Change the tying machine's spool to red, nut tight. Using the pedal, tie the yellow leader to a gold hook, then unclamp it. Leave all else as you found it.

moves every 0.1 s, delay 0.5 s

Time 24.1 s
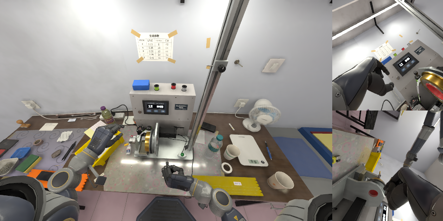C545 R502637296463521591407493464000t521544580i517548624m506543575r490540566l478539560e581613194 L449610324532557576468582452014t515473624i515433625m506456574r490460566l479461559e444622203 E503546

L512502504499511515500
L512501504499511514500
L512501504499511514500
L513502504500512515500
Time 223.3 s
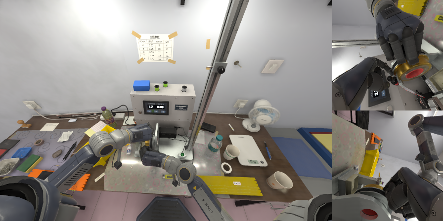C545 R475636315461536585408485464000t521544580i518545623m506543575r490540566l478539559e564632223 L476623333503565576400505499004t503467624i527441625m507455569r491459562l478459556e394611248 E503546

Lt498487497i502514496
Lt498487497
Lt498487496i503514495
Lt498486496
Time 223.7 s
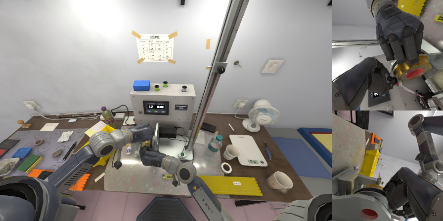C545 R475636315461536585408485464000t521544580i518545623m506543575r490540566l478539559e564632224 L476623333503565576400505499007t516470624i516439625m507455569r491459562l478459556e394611248 E503546

Lt498485496i503514495
Lt499484497i503515495
hold
Lt502484497i501515495
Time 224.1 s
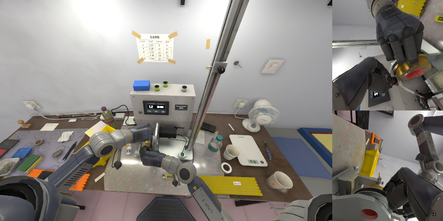C545 R475636315461536585408485464000t521544580i518545623m506543575r490540566l478539559e564632224 L476623333503565576400505499005t514468624i516441625m507455569r491459562l478459556e394611248 E503546

Li499515495
Lt498499500i503502500
Lt496502500i503499500
Li503498500
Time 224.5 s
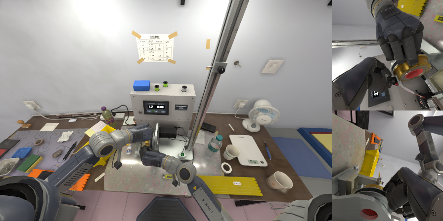C545 R475636315461536585408485464000t521544580i518545623m506543575r490540566l478539559e564632224 L476623333503565576400505499002t508466624i522443625m507455569r491459562l478459556e394611248 E503546

Lt499504500i500496499
Lt505507501i495494500
Lt511508500i490493500
Lt513506500i489495500
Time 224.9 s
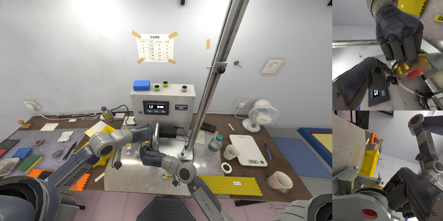C545 R475636315461536585408485464000t521544580i518545623m506543575r490540566l478539559e564632224 L476623333503565576400505499000t504463624i527445626m507455569r491459562l478459556e394611247 E503546

Lt509500499i493501499
Lt504492499i498508499
Lt501486497i501514497
Lt501485497i502515497
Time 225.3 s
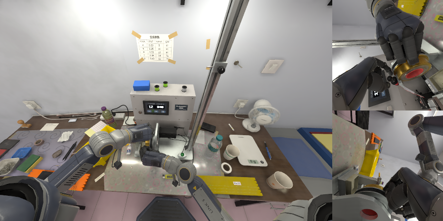C545 R475636315461536585408485464000t521544580i518545623m506543575r490540566l478539559e564632224 L476623333503565576400505499006t505469625i525440625m507455569r491459562l478459556e394611248 E503546

Lt498487497i502514496
Lt497487496
Lt497486496i503514495
Lt498485496
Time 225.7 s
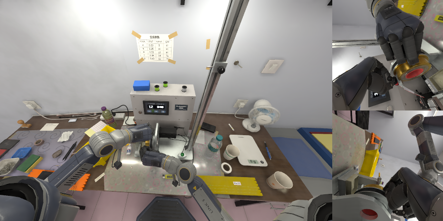C545 R475636315461536585408485464000t521544580i518545623m506543575r490540566l478539559e564632224 L476623333503565576400505499006t516469624i516440625m507455569r491459562l478459556e394611248 E503546

Lt499484496i504515494
Li503515495
Lt502484497
Li499515495
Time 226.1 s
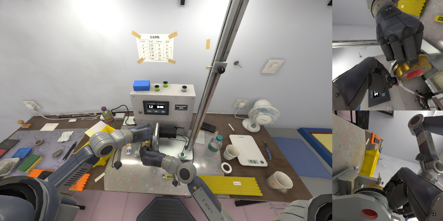C545 R475636315461536585408485464000t521544580i518545623m506543575r490540566l478539559e564632224 L476623333503565576400506499005t514468625i516441626m507455569r491459562l478459556e394611248 E503546

hold
Lt496499500i503501500
Lt494502500i503498500
Lt496503500i502497500
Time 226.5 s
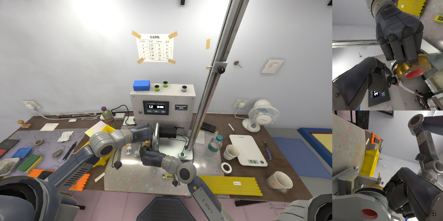C545 R475636315461536585408485464000t521544580i518545623m506543575r490540566l478539559e564632224 L476623333503565576400505499001t508465624i524443626m507455569r491459562l478459556e394611247 E503546

Lt502506500i497494500
Lt509507500i492493500
Lt513506500i488494500
Lt511502500i491498500
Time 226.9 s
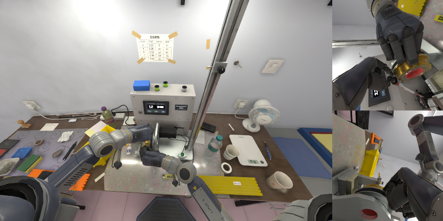C545 R475636315461536585408485464000t521544580i518545623m506543575r490540566l478539559e564632224 L476623333503565576400506499000t504464625i527445626m507455569r491459562l478459556e394611248 E503546

Lt506496499i496505499
Lt502488498i500512497
Lt501485497i502515496
Lt498487497i502514496
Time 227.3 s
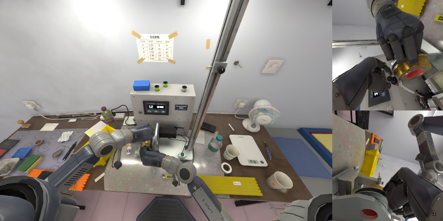C545 R475636315461536585408485464000t521544580i518545623m506543575r490540566l478539559e564632224 L476623333503565576400505499008t508470625i523438626m507455569r491459562l478459556e394611248 E503546

hold
Lt498487496
Lt498486496i503514495
hold
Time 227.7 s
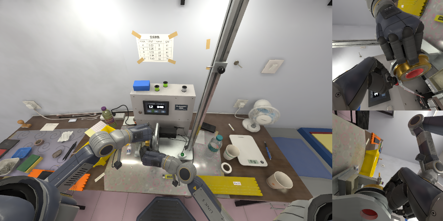C545 R475636315461536585408485464000t521544580i518545623m506543575r490540566l478539559e564632223 L476623333503565576400505499005t516468624i516441625m507455569r491459562l478459556e394611248 E503546

Lt498485496
Lt497485496i502515494
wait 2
Lt494499500i502500500
Lt492502500i503498500
Lt493502499i504497500
Lt499503499i500497499
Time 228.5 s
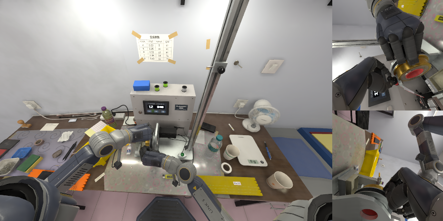C545 R475636315461536585408485464000t521544580i518545623m506543575r490540566l478539559e564632224 L476623333503566575400506499004t514467625i520442626m507455569r491459562l478459556e394611247 E503546

Lt505504500i496497500
Lt508504500i492497500
Lt508502500i493498500
Lt505497499i496503499
